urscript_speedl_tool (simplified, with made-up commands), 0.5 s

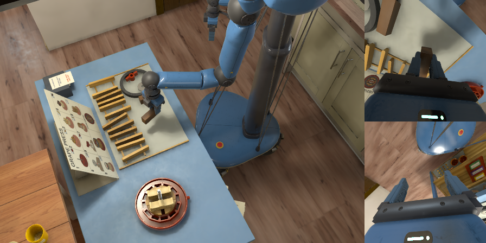R 131 1466 1422, 0 100 0, -7 0 -100, 94. L -151 1451 925, 0 100 1, 73 1 -69, 26. Base. Camera 2355, -2 86 51, 100 2 0

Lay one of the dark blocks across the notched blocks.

right: speedl(in_tool([0.000, 0.000, 0.000, 0.00, 0.00, 0.00]), a=5)
right: rq_move(0)
left: speedl(in_tool([-0.219, 0.185, -0.034, -0.01, -0.01, -0.65]), a=5)
left: rq_move(255)
set_base([0.000, 0.000, 0.000])
